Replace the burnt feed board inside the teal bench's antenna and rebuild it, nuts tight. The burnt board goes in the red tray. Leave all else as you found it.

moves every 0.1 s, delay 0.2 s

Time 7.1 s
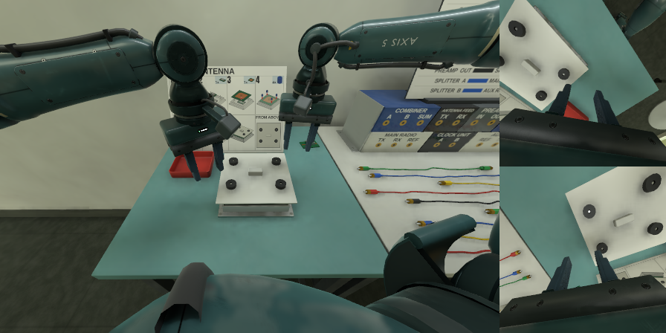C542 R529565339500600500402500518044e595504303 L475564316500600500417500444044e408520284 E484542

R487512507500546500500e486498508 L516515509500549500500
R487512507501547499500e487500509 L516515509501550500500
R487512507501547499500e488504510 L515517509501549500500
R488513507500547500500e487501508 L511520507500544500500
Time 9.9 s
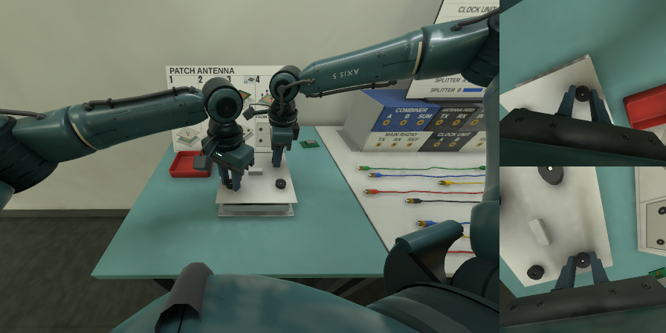C542 R518582345500600501499499600026e583506312 L486582322499600501414498551027e419533290 E484542

R500500500499439500500e504509502 L500500501500439500500e499496500
R500500500499438500500 L500500501500438500500
R500500500500438500500 L500500501500438500500e500493499
R500500500500438500500 L500500501500438500500
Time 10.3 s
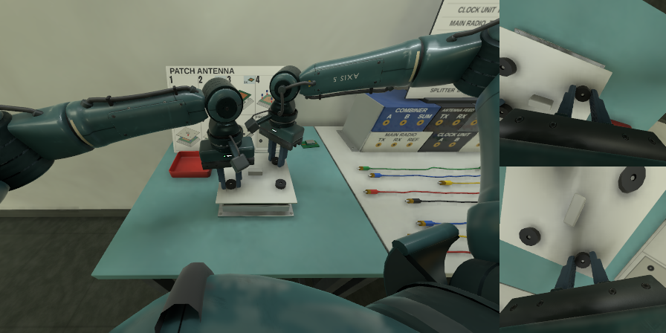C542 R518582345500600501426500568026e585510313 L486582322499600501404499473027e419532290 E484542

R500500500500438500500 L499500501500438500500
R500500500499438500500e502506501 L499500501500438500500e499495500
R500500500499438500500 L499500501500438500500
R500500500500438500500 L499500501500438500500
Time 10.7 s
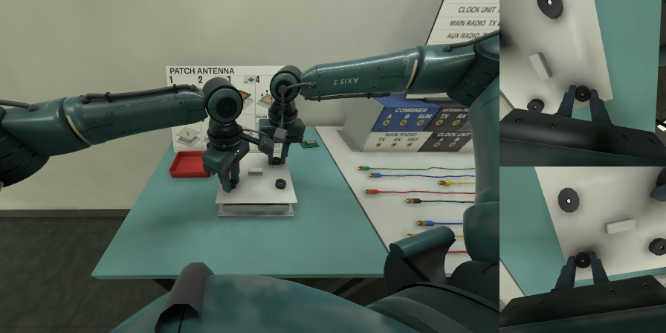C542 R518582345500600501401500485026e586514314 L486582322499600501460500408027e419530290 E484542

R500500500500438501500 L499500501500438500500e500494499
R500500500500438500500 L499500500500438500500
R500500500500438500500e501504501 L499500500500438500500e500491498
R500500500499438500500 L499500500500438500500
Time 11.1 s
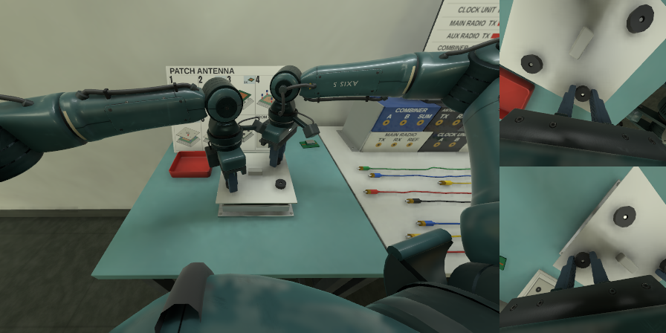C542 R519582345500600501450501414026e587517315 L486582322499600501547501412027e419527290 E484542

R500500500499438500500 L499500500500438500500
R500500500499442500500 L499500500500442500500e502492499
R500500500499463500500 L499500500500463500500
R500500500499486500500 L500500500500485500500
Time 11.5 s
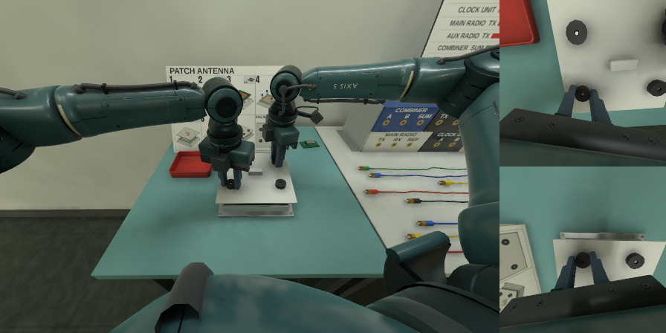C542 R519582345500600501536501407026e587519315 L486582322499600501598501481027e419524289 E484542

hold
hold
R500500500500505500512 L500500500500505500511
R500500500500513500500 L500500500500513500500
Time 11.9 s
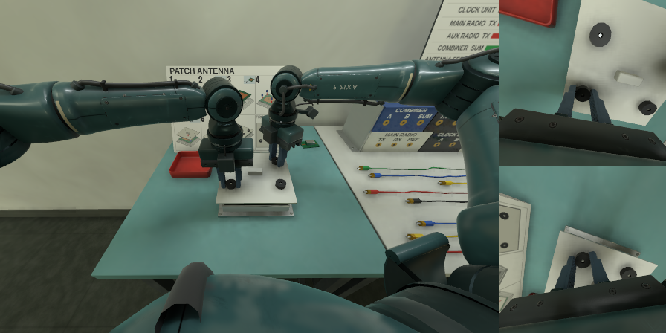C542 R519582345500600501555501417026e588521316 L486582322499600501600501503027e419523289 E484542

R500500500500530500500e498494499 L500501500500531500500
R500500500500547500500 L500501500500548500500
R499500500500556500500 L500500500500556500500e499506501
R500501500500558500500 L500500500500558500500
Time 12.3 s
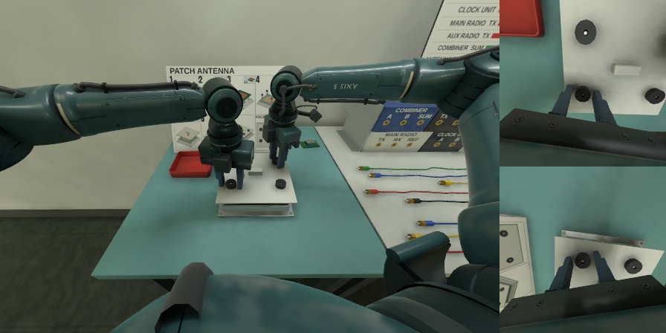C542 R519582345500600501528501404038e588520315 L486582322499600501596501473038e419524289 E484542

R500500500500558500500 L500500500500558500500
R500500500500558500500e498492498 L500500500500558500500e499505501
R500500500500558500500 L500500500500558500500
R500500499500559500500 L500500500500558500500
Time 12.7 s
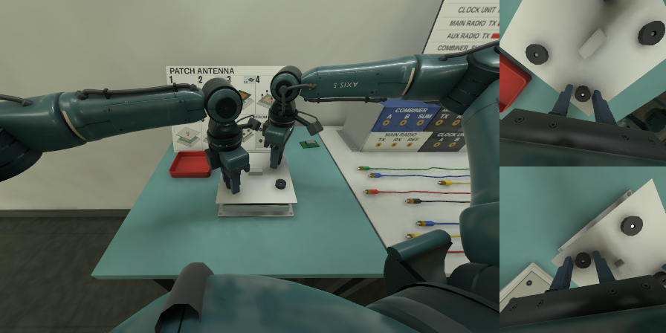C542 R519582345500600500448500415038e587518315 L486582322499600501545501410038e419527290 E484542

R500500500500559500500 L500500500500558500500e500506501
R500500500500558499500 L500500500500559500500
R500500500500558499500e496490498 L500500500500559500500e500503500
R500500500500558500500 L500500500500558500500
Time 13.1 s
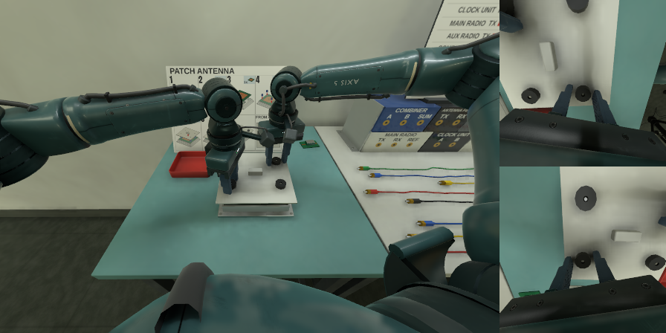C542 R519582345500600500401500483038e587515314 L485582322499600500463500407038e418529290 E484542

R500500500500558500500 L500500500501558500500
R500500500500558500500e496491498 L500500500500558500500e499503500
R500500500500558500500 L500500500500558500500
R500499500500558500500 L500500500500558500500
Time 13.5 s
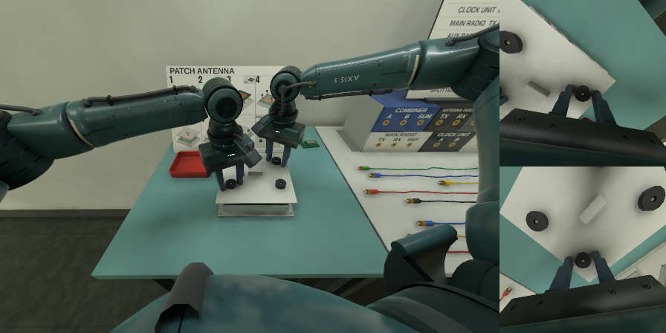C542 R519582345500600500421500562038e585512313 L486582322499600501406499466038e419531290 E484542

R500500500500558499500 L500501500500558500500e499504500
R500500500500554499500 L500500500500555500500
R500500500500535500500 L500500500500535500500
R500500500500514500500 L500500500500514500500
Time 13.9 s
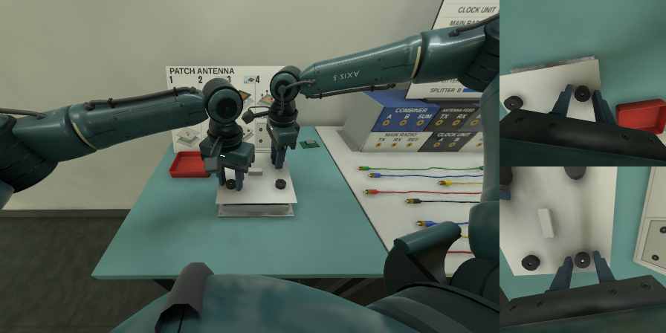C542 R519582345500600500493500600038e584508312 L485582322498600501411498547038e419533290 E484542

L500500500
R500500500500500500500
hold
hold
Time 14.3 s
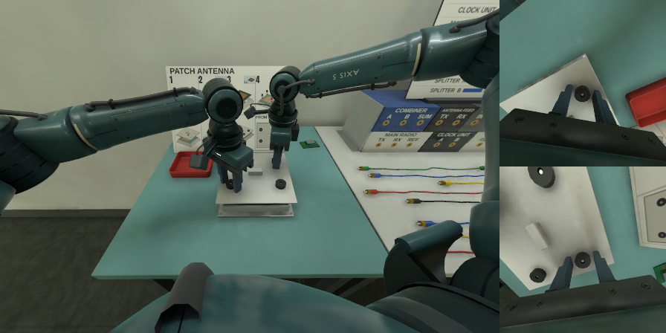C542 R519582345500600500514500599038e583506312 L485582322498600501424498565038e419534291 E484542

R500500500500495500482 L500500500500495500483
R500500500500487500500 L500500500500487500500
R500500500500469500500e501502501 L500500500500469500500e500496499
R500500500500453500500 L500500501500452500500
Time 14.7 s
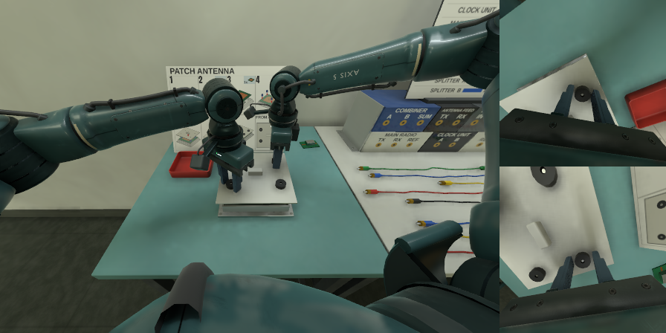C542 R519582345500600500509500600031e583507312 L485582322498600501421498561029e419533291 E484542

R500500500500444500500 L500500501500444500500
R500500500500442500500 L500500501500442500494e499496499
R500500500500441500500 L500500501500441500500
R500500500500442500500e503508502 L500500501500441500500
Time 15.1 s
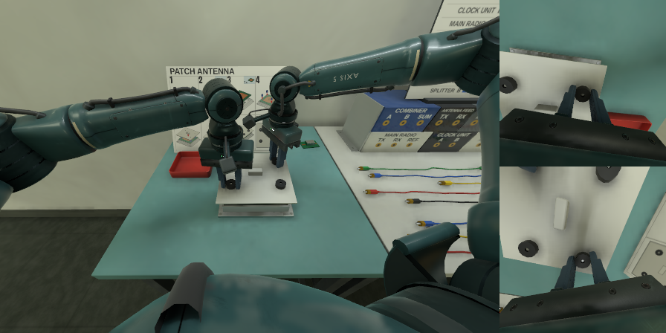C542 R519582345500600501445500584027e584509313 L486582322499600500400499498026e419533291 E484542

R500500500499442500500 L500500501500442500500
R500500500499442500500 L500500501500442500500e500493499
R500500500500441500500e502506501 L500500501500442500500
R500500500500441500500 L500500501500442500500
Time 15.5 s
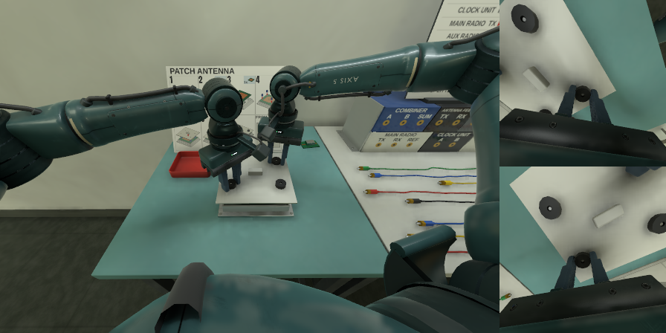C542 R519582345500600500401500515027e586513314 L486582322499600500435500424026e419531290 E484542

R500500500500442500500 L500500501500441501500
R500500500499442500500 L500500501500441501500e501492499
R500500500499442500500 L500500501500442500500
R500500500499442500500e502504501 L500500501500442500500
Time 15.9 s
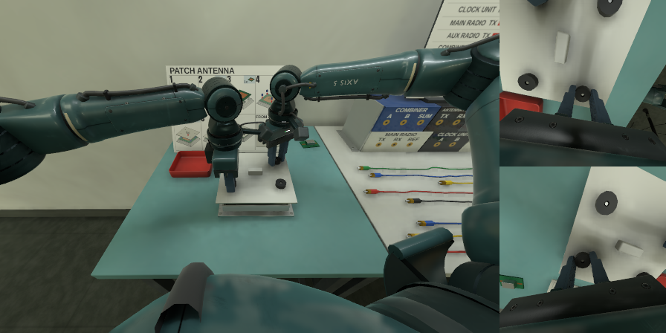C542 R519581345500600501423501436027e587516315 L486582322499600500514501401026e419528290 E484542

R500500500500442501500 L500500501500442500500
R500500500499442501500 L500500501500442500500
R500500500499441500500e501505501 L500500501500441500500e501492498
R500500500499445500500 L500500501500445500500
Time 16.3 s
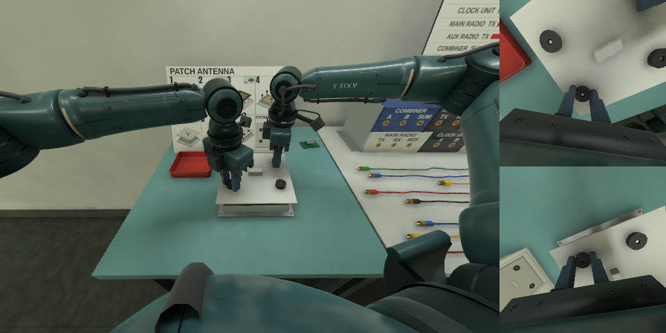C542 R519582345500600501496501400027e587518315 L486582322499600501582501443026e419526290 E484542

R500500500499465500500 L500500500500465500500
hold
R500500500500498500500 L500500500500498500500
L500500500
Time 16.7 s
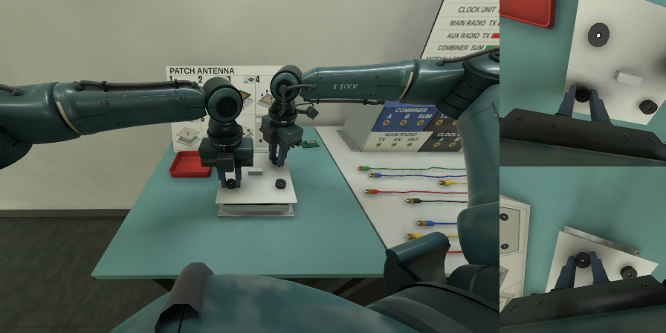C542 R519581345500600501555501416027e588520315 L486582322499600501600501503026e419523289 E484542

hold
R500500500500501500511 L500500500500501500513
R500500500500505500500 L500500500500505500500
R500500500500512500500 L500500500500512500500
R500500500500530500500 L500500500500530500500
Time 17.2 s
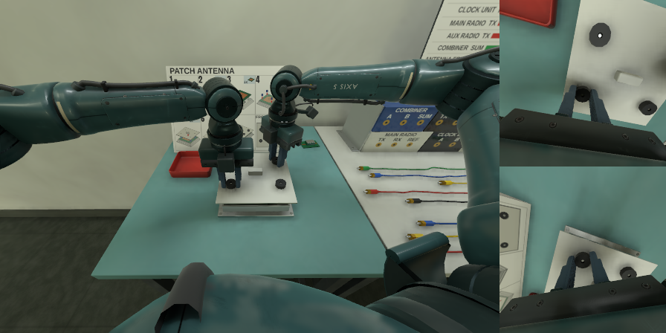C542 R519581345500600501555501416027e588520315 L486582322499600501600501503026e419523289 E484542

R500500500500547500500e498494499 L500500500500547500500e499504501
R500500500500556500500 L500500500500556500500
R500500500500558500500 L500500500500558500500
R500500500500559500500e498493499 L500500500500558500500e499506500
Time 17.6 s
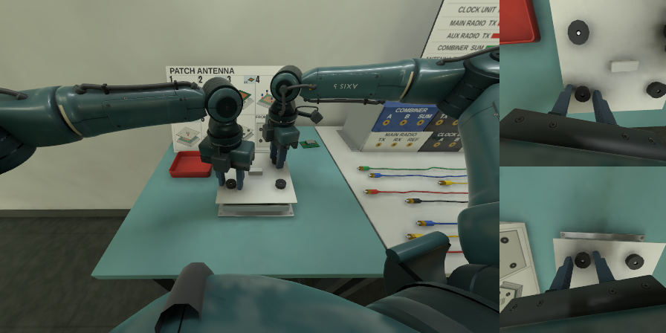C542 R519582345500600501518501402038e588519315 L486582322499600501593501463038e419525289 E484542

R500500500500558500500 L500500500500558500500
R500499500500558500500 L500500500501559500500
R501500500500558499500e497493498 L500500500500559500500e499505502
R500500501500558499500 L500500500500558500500
